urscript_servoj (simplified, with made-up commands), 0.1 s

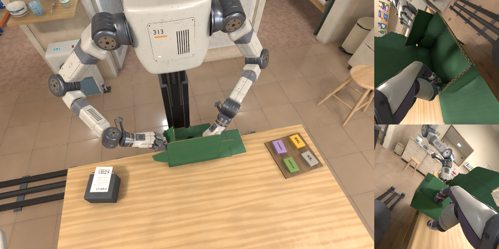R joints -10 51 -30 111 100 -50 -85, 288 -142 882, 1 38 -92, 2 92 38, 57, tips 15 10 125, 23 81 125, 6 83 126, -10 40 66, -21 39 59. L joints -14 37 -33 119 32 -45 -49, 334 119 841, 36 7 -93, -18 98 1, 0, tips 14 -37 124, 23 -48 125, 5 -49 124, -10 -43 56, -22 -42 51. Torso joints 845. Base. Camera 804 -64 1762, -56 8 -82, 19 98 -4
right: servoj([-0.1761, 0.8942, -0.5205, 1.9399, 1.7507, -0.8660, -1.4878])
right: rq_move(104)
right: set_thumb([0.015, 0.010, 0.125])
right: set_index([0.023, 0.081, 0.125])
right: set_middle([0.006, 0.083, 0.126])
right: set_ring([-0.010, 0.040, 0.066])
right: set_little([-0.021, 0.039, 0.059])
left: servoj([-0.2390, 0.6418, -0.5770, 2.0772, 0.5527, -0.7904, -0.8604])
left: rq_move(255)
left: set_thumb([0.014, -0.037, 0.124])
left: set_index([0.023, -0.048, 0.125])
left: set_middle([0.005, -0.049, 0.124])
left: set_ring([-0.010, -0.043, 0.056])
left: set_little([-0.022, -0.042, 0.051])
set_torso([0.845])
set_base([0.000, 0.000, 0.0000])

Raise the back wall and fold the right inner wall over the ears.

right: servoj([-0.1741, 0.8947, -0.5204, 1.9412, 1.7502, -0.8671, -1.4842])
right: rq_move(102)
right: set_index([0.023, 0.082, 0.125])
right: set_middle([0.006, 0.084, 0.126])
right: set_ring([-0.010, 0.040, 0.065])
left: servoj([-0.2736, 0.6401, -0.5770, 2.0605, 0.5092, -0.7193, -0.8799])
left: set_thumb([0.021, -0.071, 0.107])
left: set_index([0.018, -0.031, 0.116])
left: set_middle([0.005, -0.033, 0.113])
left: set_ring([-0.010, -0.042, 0.056])
left: set_little([-0.021, -0.041, 0.051])
